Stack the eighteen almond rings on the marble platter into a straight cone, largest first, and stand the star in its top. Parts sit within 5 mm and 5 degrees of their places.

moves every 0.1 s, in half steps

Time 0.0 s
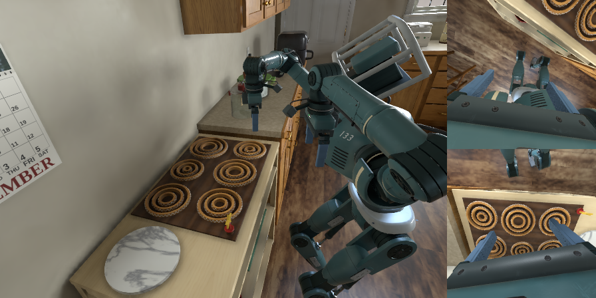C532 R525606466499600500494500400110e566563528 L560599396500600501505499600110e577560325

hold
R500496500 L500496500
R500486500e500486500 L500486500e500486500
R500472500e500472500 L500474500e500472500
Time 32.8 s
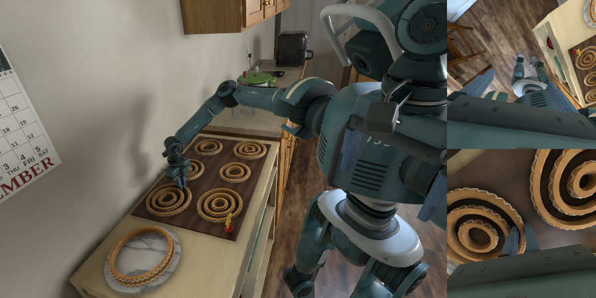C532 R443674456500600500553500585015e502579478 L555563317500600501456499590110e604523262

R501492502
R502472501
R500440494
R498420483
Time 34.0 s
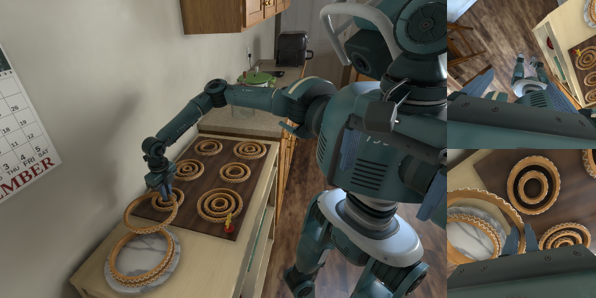C532 R437653417500600500553500585015e492573465 L555563317500600501456499590110e604523262

R486492399
R487492401
R488498408
R490504421
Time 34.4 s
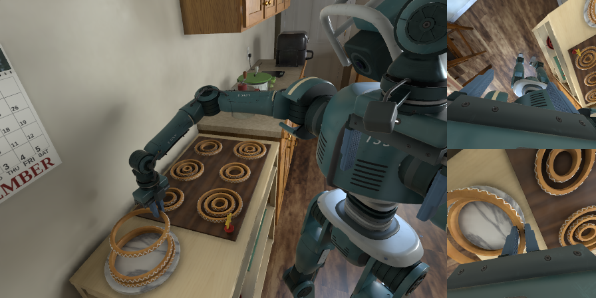C532 R435652396501600500553499585015e484573449 L555563317500600501456499590110e604523262

R493510448
R496516476
R498514493
hold
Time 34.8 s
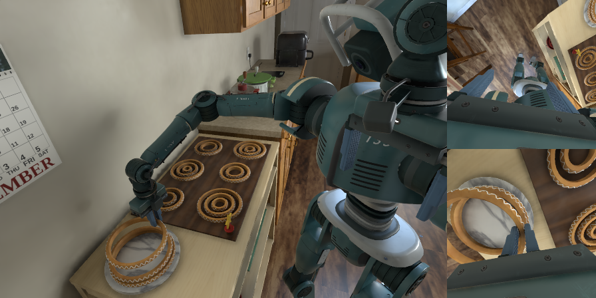C532 R434655391500600500553500585015e482575443 L555563317500600501456499590110e604523262

R500502500
hold
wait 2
R499508502
R499520502
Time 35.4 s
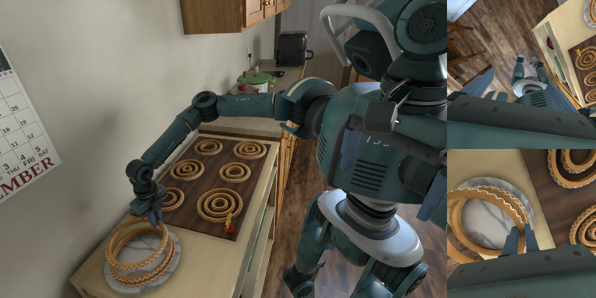C532 R434656391500600500553500585015e482576442 L555563317500600501456499590110e604523262

R500528500
R500530500
R500528500
R500522500
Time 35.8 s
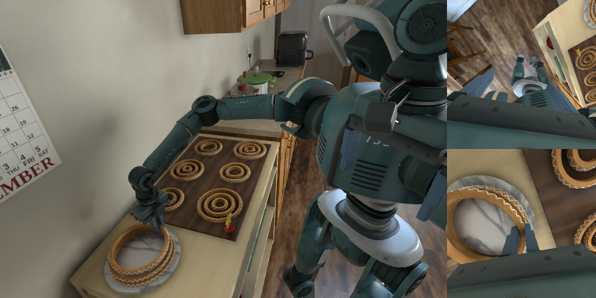C532 R434663391500600500553500585015e482579441 L555563317500600501456499590110e604523262

R501514498499500502500
R500510500499500502510
R500504500500500500507
R500500500
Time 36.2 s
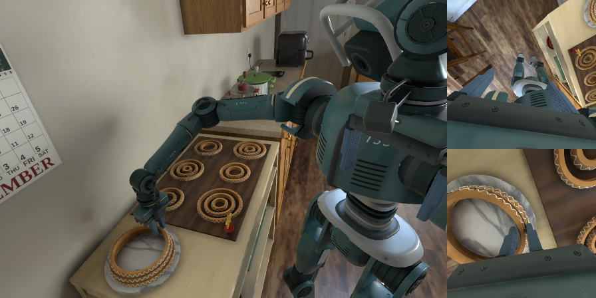C532 R434664391500600500553500585022e482580441 L555563317500600501456499590110e604523262

hold
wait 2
R500486500
R501470502
R513452512
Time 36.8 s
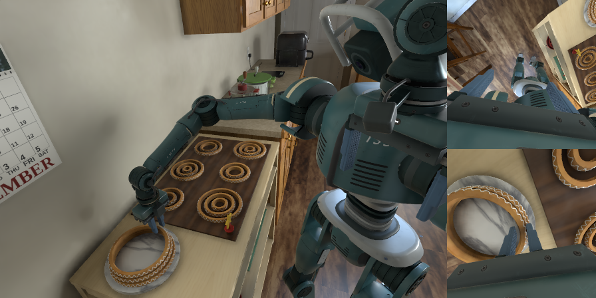C532 R434661391500600500553500585022e482579442 L555563317500600501456499590110e604523262

R530448529500498500500
R549468550500494500500e522468572 Le498500499
R565496565500490500500
R572508571501488498500
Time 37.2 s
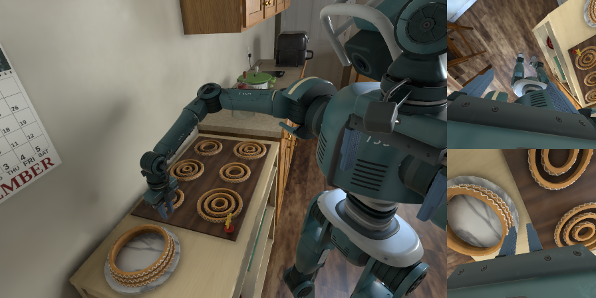C532 R444655401499600500550500587022e487573456 L555563317500600501456499590110e604523262

R574510572501486498500
R574508572500484500500
R574508572498484499500
R571510573499484498500
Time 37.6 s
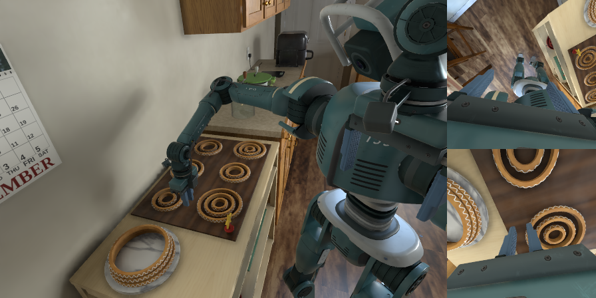C532 R460657416499600500540501592022e499573475 L555563317500600501456499590110e604523262

R571510573501484498500
R574510572501484498500
R574510572501486498500
R572508571500488500500
